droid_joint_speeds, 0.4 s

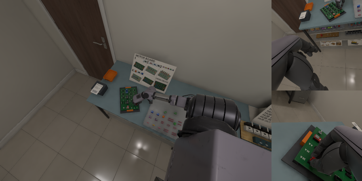R joints -19 33 93 66 -43 -52, 339 -388 47, 5 5 -100, 81 58 7, 0, tips 15 40 124, 21 54 126, 5 52 125, -12 43 56, -28 40 51. L joints 3 47 139 74 -100 -6, 346 279 369, -23 8 -97, -55 81 20, 96, tips 15 12 123, 26 -105 124, 5 -106 125, -16 -106 122, -40 -102 103. Torso joints 660. Base. Head -64 60. Camera 189 -60 936, 22 -45 -87, -90 -44 0

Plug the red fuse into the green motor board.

[0.01, -0.01, -0.03, 0.01, 0.00, -0.04, 1.00, 0.000, 0.000, 0.000, 0.000, 0.000, 0.000, 0.000, 0.000, 0.000, 0.000, 0.000, 0.000, 0.000, 0.000, 0.000, 0.00, 0.00, 0.00, 0.00, 0.00, 0.00, 0.00, 0.000, 0.000, 0.000, 0.000, 0.000, 0.000, 0.000, 0.000, 0.000, 0.000, 0.000, 0.000, 0.000, 0.000, 0.000, 0.000, 0.000, 0.000, 0.000, 0.00, 0.00]
